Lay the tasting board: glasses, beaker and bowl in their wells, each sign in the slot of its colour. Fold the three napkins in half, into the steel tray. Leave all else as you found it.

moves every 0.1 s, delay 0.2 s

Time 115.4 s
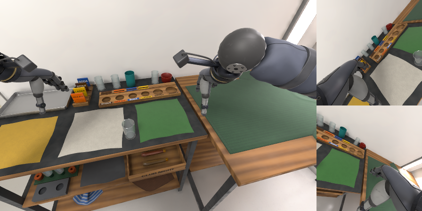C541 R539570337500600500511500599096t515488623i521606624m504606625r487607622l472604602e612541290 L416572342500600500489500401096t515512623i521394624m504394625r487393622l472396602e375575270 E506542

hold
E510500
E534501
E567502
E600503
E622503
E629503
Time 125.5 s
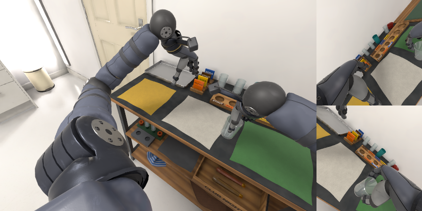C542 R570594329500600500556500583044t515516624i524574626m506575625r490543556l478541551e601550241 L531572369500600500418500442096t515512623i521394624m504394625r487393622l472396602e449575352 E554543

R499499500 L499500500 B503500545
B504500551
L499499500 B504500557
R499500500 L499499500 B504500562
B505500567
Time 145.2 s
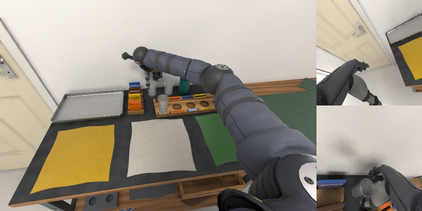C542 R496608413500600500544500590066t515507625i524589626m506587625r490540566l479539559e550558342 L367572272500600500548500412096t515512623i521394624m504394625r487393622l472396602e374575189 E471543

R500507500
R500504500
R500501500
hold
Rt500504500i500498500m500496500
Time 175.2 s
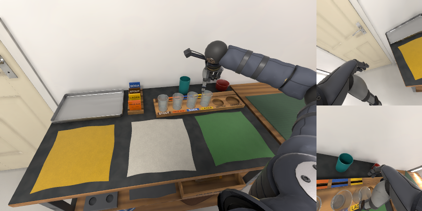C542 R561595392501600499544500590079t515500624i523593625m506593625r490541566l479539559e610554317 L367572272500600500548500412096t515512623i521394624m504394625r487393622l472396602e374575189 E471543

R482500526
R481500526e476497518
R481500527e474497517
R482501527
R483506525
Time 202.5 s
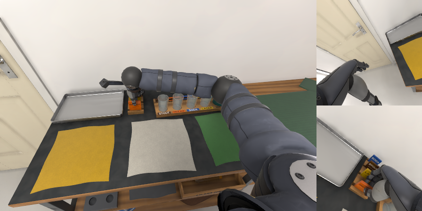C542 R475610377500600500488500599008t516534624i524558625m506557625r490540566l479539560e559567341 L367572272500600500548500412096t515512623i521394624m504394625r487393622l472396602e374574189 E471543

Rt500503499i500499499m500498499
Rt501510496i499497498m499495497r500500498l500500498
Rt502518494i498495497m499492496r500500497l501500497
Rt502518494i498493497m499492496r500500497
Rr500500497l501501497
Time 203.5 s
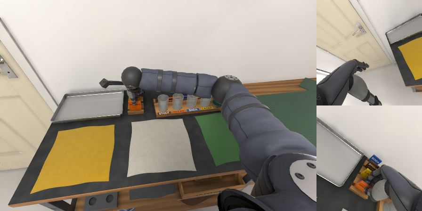C542 R475610377500600500488500599003t515536624i524555625m506554625r490540561l479540555e559567340 L367572272500600500548500412096t515512623i521394624m504394625r487393622l472396602e374574189 E471543

hold
hold
R500498499t501516494r499501499l500501499
R500495499
R500492500
R501490500r500501499l500501499
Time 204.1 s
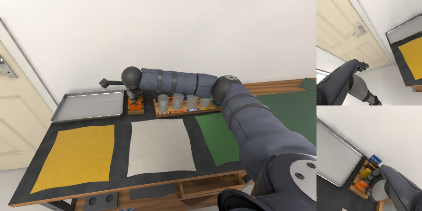C542 R475610376500600500487500599003t515536624i524555625m506554625r490541557l479541552e559567340 L367572272500600500548500412096t515512623i521394624m504394625r487393622l472396602e374574189 E471543

R501488500
R500485500e499489502
R500474500
R501464500
R504461501
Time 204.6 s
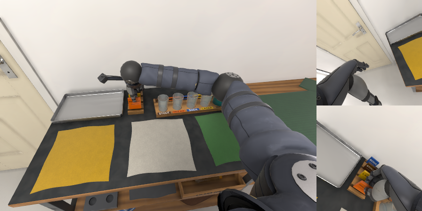C542 R475604376500600500487500599003t515537624i524555625m506554625r490542556l478542551e559563341 L367572272500600500548500412096t515512623i521394624m504394625r487393622l472396602e374574189 E471543

R508465503500499500500
R519476508
R529488511
R535497513500499500500
R536500514e532497493
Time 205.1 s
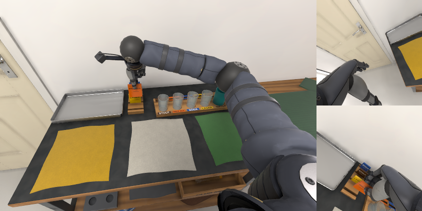C542 R480586378500600500487500599003t515537624i524555625m506554625r490542556l478542551e562555342 L367572272500600500548500412096t515512623i521394624m504394625r487393622l472396602e374574190 E471543

R536501514
R535500513500499500500
R535501513
R535501514
R536501513
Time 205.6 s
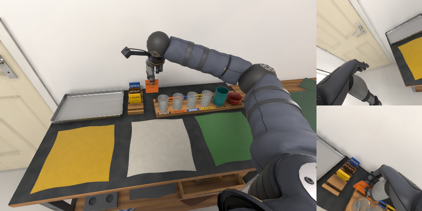C542 R499586385500600500485500599003t515537624i524555625m506554625r490542556l478542551e578556337 L367572272500600500548500412096t515512623i521394624m504394625r487393622l472396602e374575189 E471543

R536501513500499500500
R535502513
R533506513
R526516510
R517526507
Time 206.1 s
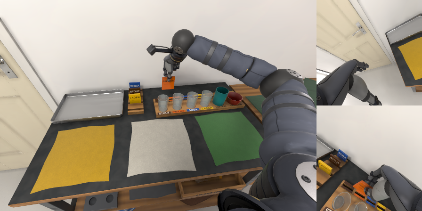C542 R518587393500600500484500599003t515537624i524555625m506554625r490542556l478542551e592556331 L367572272500600500548500412096t515512623i521394624m504394625r487393622l472396602e374574189 E471543

R508530503e507504495
R502528501
R500522500
R500516499
R500507500
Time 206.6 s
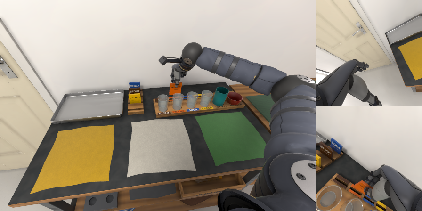C542 R526599396500600500484500599003t515537624i524555625m506554625r490542556l478542551e598559327 L367572272500600500548500412096t515512623i521394624m504394625r487393622l472396602e374574189 E471543

hold
hold
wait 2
R500501500
R500503499500500499500t502515495i497491497r500501500
R499505499
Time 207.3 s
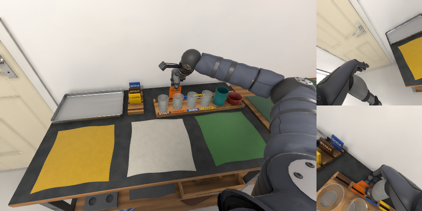C542 R526603396500600500484500599003t515537624i524555625m506554625r490542556l478542551e598560327 L367572272500600500548500412096t515512623i521394624m504394625r487393622l472396602e374574189 E471543

R499505500
R500504500
R501504500
R501504500
R500504500
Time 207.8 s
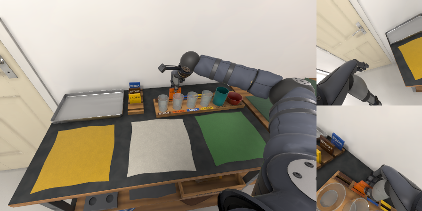C542 R526606396501600500484500599003t515536624i523554625m506554625r490543556l478542551e598561327 L367572272500600500548500412096t515512623i521394624m504394625r487393622l472396602e374574189 E471543

R500504500
R500504500
R500504500
R500504500
R500504500
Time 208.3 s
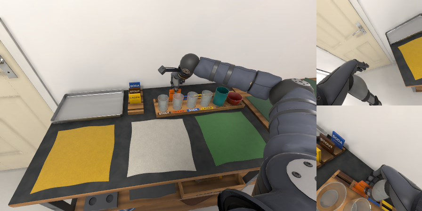C542 R526608396501600500484500599003t515536624i523554625m506554625r490543556l478542551e598561327 L367572272500600500548500412096t515512623i521394624m504394625r487393622l472396602e374574189 E471543

R500504500
R500504500
R500504500
R500500500
hold
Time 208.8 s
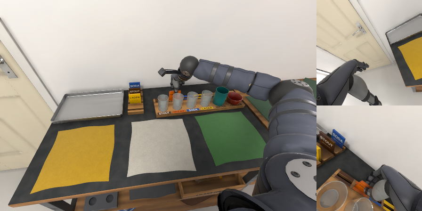C542 R526610396501600500484500599003t515536624i523554625m506554625r490543556l478542551e598562327 L367572272500600500548500412096t515512623i521394624m504394625r487393622l472396602e374574189 E471543

R500500500
hold
hold
hold
Rt501513496i499494497m500494497
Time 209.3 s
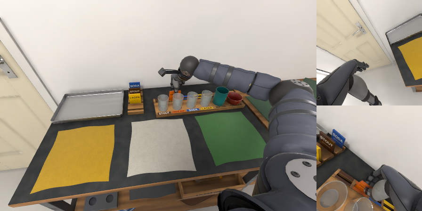C542 R526610396501600500484500599003t515536624i523554625m506554625r490543556l478542551e598562327 L367572272500600500548500412096t515512623i521394624m504394625r487393622l472396602e374574189 E471543

Rt500505499i500498499m500498499
Rt500499500i500501500m500501500
Rt500498500i500502500m500502500
Rt500497500i500503500m500503500
Rt500496500i500504500m500504500
Ri500504500m500504500
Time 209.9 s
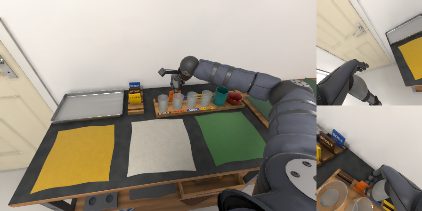C542 R526610396501600500484500599007t515534624i523556625m506556625r490543556l478542551e598562327 L367572272500600500548500412096t515512623i521394624m504394625r487393622l472396602e374574189 E471543

Rt500499500i500504500m500504500r500500503l500500503
Rm500503500r500499504l501498505
hold
hold
Rr500500502
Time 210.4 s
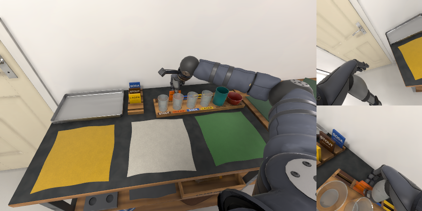C542 R526610396501600500484500599015t515531624i523562625m506562625r490542559l478541554e598562327 L367572272500600500548500412096t515512623i521394624m504394625r487393622l472396602e374574189 E471543

Rl500500502
Rr500500502
Rr500500502
R500499500l500500501
R500495500i501500500r500500502l500500501
R500490500
R500483499
R499477499r500499501l500499501
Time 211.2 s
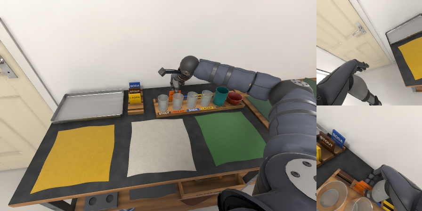C542 R526609396501600500484500599016t515531624i523562625m506562625r490542563l478540558e598562327 L367572272500600500548500412096t515512623i521394624m504394625r487393622l472396602e374574189 E471543

R494474499
R486475498500501500500t500497500i500504500m500504500
R477484497t500496500r500499501l501500501
R469494497500501500500
R466500497
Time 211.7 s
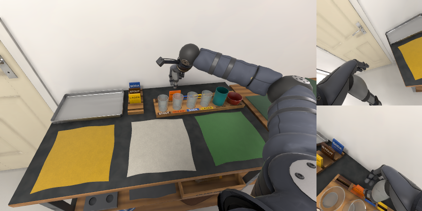C542 R523597395501600500485500599017t515531624i524563625m506563625r490541565l478539559e595559329 L367572272500600500548500412096t515512623i521394624m504394625r487393622l472396602e374574189 E471543

R466501496501501500500
R466501496e473500512
R466500496500501500500e473498511
R465500496
R466501496500501500500
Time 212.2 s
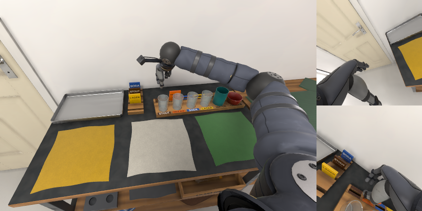C542 R506596393501600501486499599023t515528624i524566625m506566625r490540566l479539560e582560336 L367572272500600500548500412096t515512623i521394624m504394625r487393622l472396602e374574189 E471543

R466501496
R466501496500501501500
R466501496
R467502496
R472510496
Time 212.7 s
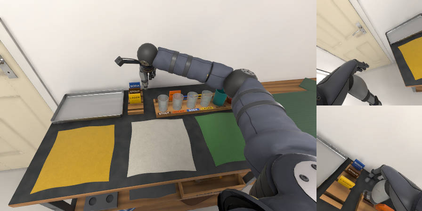C542 R487597391500600500488500599023t515528624i524566625m506566625r490540566l479539560e566561340 L367572272500600500548500412096t515512623i521394624m504394625r487393622l472396602e374575189 E471543

R480520498e482505501
R490525499
R497524500
R500520500
R500515500
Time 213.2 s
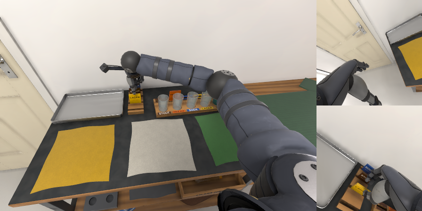C542 R474604390500600500488500599023t515528624i524566625m506566625r490540566l479539560e555563341 L367572272500600500548500412096t515512623i521394624m504394625r487393622l472396602e374574189 E471543

R500508499
hold
hold
hold
Rt500505500i500496500m500495500
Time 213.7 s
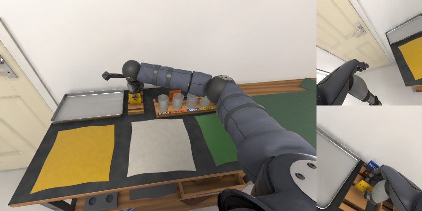C542 R474610390500600500488500599023t515528624i524566625m506566625r490540566l479539560e555567341 L367572272500600500548500412096t515512623i521394624m504394625r487393622l472396602e374574189 E471543

R501498501
Rt500505500i500495500m500495500
R500499500t500504500i500495500m500495500
Rt500504500i500495500m500495500
Rt500504500i500495500m500495500
Rt500504500i500495500m500495500
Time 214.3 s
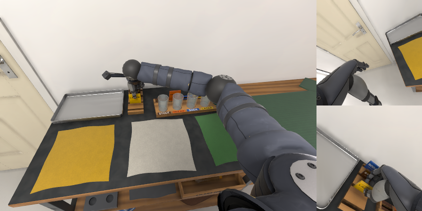C542 R474610390500600500488500599012t515533624i524560625m506560625r490540566l479539560e555566341 L367572272500600500548500412096t515512623i521394624m504394625r487393622l472396602e374574189 E471543

Rt500501500i500495500m500495500
Rt500503499i499499499m500499499
Rt501511496i498497498m500497497r500500499l500500498
Rt502518493i498495497m500495496r500500497
R500498500t502518493i498492497m500492496l501500497
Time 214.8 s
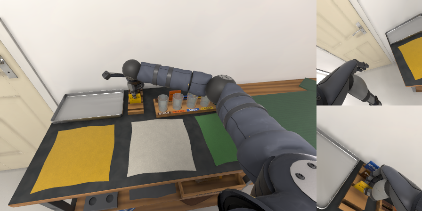C542 R474610390500600500488500599006t515534625i524555626m506555626r490540566l479539560e555566341 L367572272500600500548500412096t515512623i521394624m504394625r487393622l472396602e374574189 E471543

R500495500t502516494r500500497
R500491500r500500497l501500497
R500490499
R501488499r500500497l500500498
R501484500r500500497l500500498
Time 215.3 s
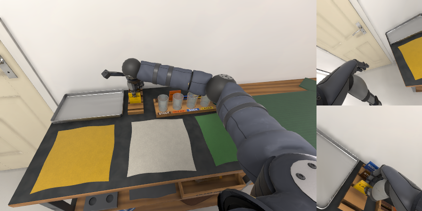C542 R474608390500600500488500599003t515538624i523556625m507556625r490540562l479539556e555566341 L367572272500600500548500412096t515512623i521394624m504394625r487393622l472396602e374574189 E471543

R500473501
R500464500r500501498l500501498
R505461500e502480502
R511466501e508481501
R523477503t501515495i499492497r499501499l500501499
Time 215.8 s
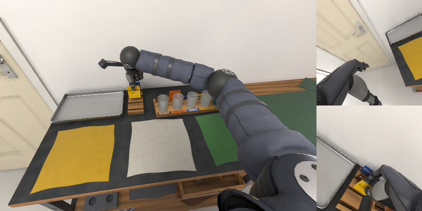C542 R474596390500600501488499599003t515538624i523556625m507555625r491540558l479540553e554561342 L367572272500600500548500412096t515512623i521394624m504394625r487393622l472396602e374574189 E471543

R533490505
R538497506500499500500
R539500505r500501499l500501499
R538501504
R538500504
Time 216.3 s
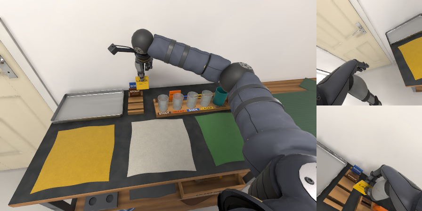C542 R487586392500600501488499599003t515537624i524556625m507555625r490541557l478541552e565556341 L367572272500600500548500412096t515512623i521394624m504394625r487393622l472396602e374574189 E471543

R538500505499499500500
R538501506e530497489
R538501505
R538500505
R538500504
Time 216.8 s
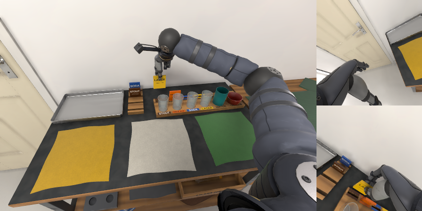C542 R508586394500600500486500599003t515537624i524556625m507555625r490542556l478542551e583557336 L367572272500600500548500412096t515512623i521394624m504394625r487393622l472396602e374574189 E471543

R538499505500499500500
R538500505
R538501505
R538500505
R539500505
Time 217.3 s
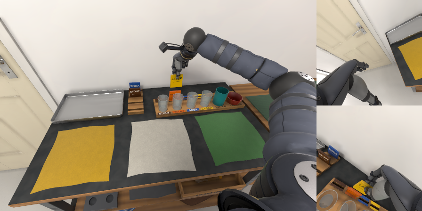C542 R529586397500600500485500599003t515537624i524556625m507555625r490542556l478542551e597556328 L367572272500600500548500412096t515512623i521394624m504394625r487393622l472396602e374575189 E471543

R539501505
R538501505
R538501505
R536504504
R528515503
